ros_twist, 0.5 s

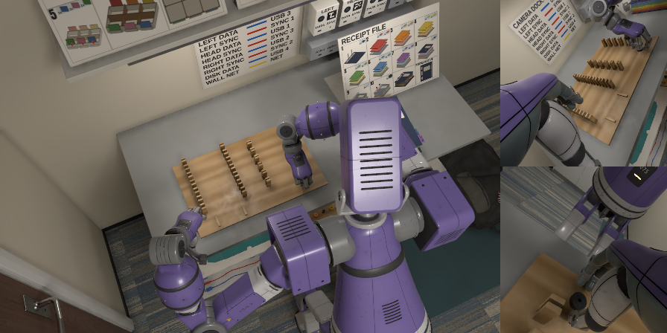R 403 22 33, 0 0 -100, -100 -6 0, 36, tips 14 21 124, 23 72 126, 6 72 125, -10 40 66. L 240 420 255, 0 0 -100, -86 50 0, 96, tips 15 12 123, 21 -106 124, 4 -106 125, -13 -107 122. Base. Camera -198 367 1432, 45 -12 -89, -32 -95 -4

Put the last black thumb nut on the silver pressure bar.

right_twist: {linear: {x: -0.001, y: 0.000, z: -0.015}, angular: {x: 0.00, y: 0.00, z: 0.00}}
right_gripper: {position: 0.035}
right_thumb: {thumb_x: 0.001, thumb_y: 0.005, thumb_z: 0.000}
right_index: {index_x: 0.000, index_y: -0.003, index_z: 0.000}
right_middle: {middle_x: 0.000, middle_y: -0.002, middle_z: 0.000}
right_ring: {ring_x: 0.000, ring_y: 0.000, ring_z: 0.000}
left_twist: {linear: {x: 0.000, y: 0.000, z: 0.000}, angular: {x: 0.00, y: 0.00, z: 0.00}}
left_gripper: {position: 0.096}
left_thumb: {thumb_x: 0.000, thumb_y: 0.000, thumb_z: 0.000}
left_index: {index_x: 0.000, index_y: 0.000, index_z: 0.000}
left_middle: {middle_x: 0.000, middle_y: 0.000, middle_z: 0.000}
left_ring: {ring_x: 0.000, ring_y: 0.000, ring_z: 0.000}
cmd_vel: {linear: {x: 0.000, y: 0.000}, angular: {z: 0.000}}
